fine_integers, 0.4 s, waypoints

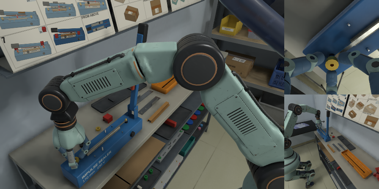R 477 255 930, -1 0 -100, -95 -32 1, 25, tips 0 -21 146, 18 10 146, -18 10 147. Base. Camera 51 498 1489, 47 -68 -57, -82 -58 1
47723,25496,92987,25444,-18351,-55,2547,0,-2108,14634,1785,1004,14618,-1784,1041,14692,0,0,0

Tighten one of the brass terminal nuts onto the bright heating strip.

47725,25495,92937,25393,-18435,-52,1555,0,-1708,14634,1385,804,14618,-1284,741,14592,-4,18,0
